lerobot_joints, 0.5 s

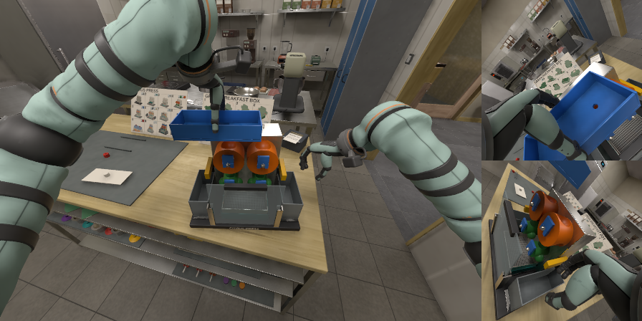R joints 57 56 -18 116 106 -109 60, 494 -183 243, -2 6 -100, 85 52 1, 36, tips 12 15 104, 18 64 105, 4 63 105. L joints 101 44 -43 98 122 -140 121, 509 67 391, -1 -3 -100, -100 0 1, 81, tips 12 9 104, 17 -86 105, 3 -85 106. Torso joints 235. Base. Camera 156 2 551, 78 3 -63, 3 -100 -1
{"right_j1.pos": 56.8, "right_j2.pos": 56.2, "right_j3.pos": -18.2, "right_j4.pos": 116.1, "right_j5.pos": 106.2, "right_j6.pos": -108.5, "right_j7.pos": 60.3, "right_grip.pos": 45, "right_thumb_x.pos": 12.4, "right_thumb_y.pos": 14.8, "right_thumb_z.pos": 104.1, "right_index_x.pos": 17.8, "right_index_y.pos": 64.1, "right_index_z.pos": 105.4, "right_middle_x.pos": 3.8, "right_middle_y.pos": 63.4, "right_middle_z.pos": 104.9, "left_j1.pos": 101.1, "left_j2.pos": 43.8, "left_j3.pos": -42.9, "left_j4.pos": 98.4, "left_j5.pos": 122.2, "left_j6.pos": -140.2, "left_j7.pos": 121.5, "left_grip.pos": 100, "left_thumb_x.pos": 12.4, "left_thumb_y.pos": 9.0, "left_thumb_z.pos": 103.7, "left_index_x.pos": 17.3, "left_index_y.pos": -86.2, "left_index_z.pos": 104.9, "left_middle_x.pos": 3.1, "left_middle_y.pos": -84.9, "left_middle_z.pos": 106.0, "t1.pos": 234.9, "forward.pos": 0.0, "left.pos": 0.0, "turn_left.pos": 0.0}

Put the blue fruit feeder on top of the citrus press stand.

{"right_j1.pos": 57.1, "right_j2.pos": 56.3, "right_j3.pos": -18.2, "right_j4.pos": 116.1, "right_j5.pos": 106.4, "right_j6.pos": -108.6, "right_j7.pos": 60.5, "right_grip.pos": 45, "right_thumb_x.pos": 12.5, "right_thumb_y.pos": 14.6, "right_thumb_z.pos": 104.1, "right_index_x.pos": 17.7, "right_index_y.pos": 63.7, "right_index_z.pos": 104.7, "right_middle_x.pos": 3.8, "right_middle_y.pos": 63.5, "right_middle_z.pos": 104.9, "left_j1.pos": 100.9, "left_j2.pos": 25.1, "left_j3.pos": -37.0, "left_j4.pos": 73.9, "left_j5.pos": 98.4, "left_j6.pos": -132.7, "left_j7.pos": 103.4, "left_grip.pos": 83, "left_thumb_x.pos": 13.3, "left_thumb_y.pos": -29.4, "left_thumb_z.pos": 105.7, "left_index_x.pos": 16.4, "left_index_y.pos": -66.3, "left_index_z.pos": 107.9, "left_middle_x.pos": 3.9, "left_middle_y.pos": -64.0, "left_middle_z.pos": 105.2, "t1.pos": 233.6, "forward.pos": 0.0, "left.pos": -0.1, "turn_left.pos": 0.0}
